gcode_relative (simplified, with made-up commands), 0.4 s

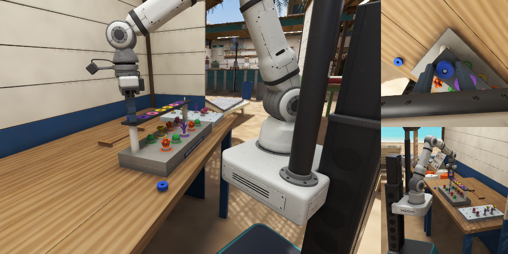R 301 443 168, 0 0 -100, 97 -23 0, 38. Base. Camera -263 633 314, 77 -56 -31, -59 -80 -2

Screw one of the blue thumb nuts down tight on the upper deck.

G91 G1 X-0.3 Y0.1 Z-0.2 A0.0 B0.0 C49.1 S37.9
